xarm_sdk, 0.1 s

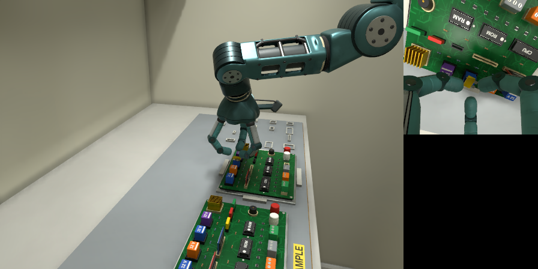R 448 227 59, 0 0 -100, -30 95 0, 24, tips 0 -20 137, 18 10 136, -18 10 136. Base. Camera 77 787 388, 60 -70 -38, -76 -65 0
arm.set_servo_cartesian([447.6, 227.1, 58.6, -179.9, 0.0, -162.7])
arm.set_gripper_position(139)
arm.move_thumb(0.0, -20.3, 136.8)
arm.move_index(17.6, 10.2, 136.5)
arm.move_middle(-17.7, 10.2, 136.1)
base.move(0.0, 0.0, 0.0)

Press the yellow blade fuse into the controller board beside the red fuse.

arm.set_servo_cartesian([447.6, 227.2, 71.5, -179.9, -0.1, -162.7])
arm.set_gripper_position(140)
arm.move_thumb(0.0, -20.5, 136.9)
arm.move_index(17.4, 10.8, 136.4)
arm.move_middle(-17.5, 10.8, 136.1)
base.move(-0.1, 0.0, 0.0)
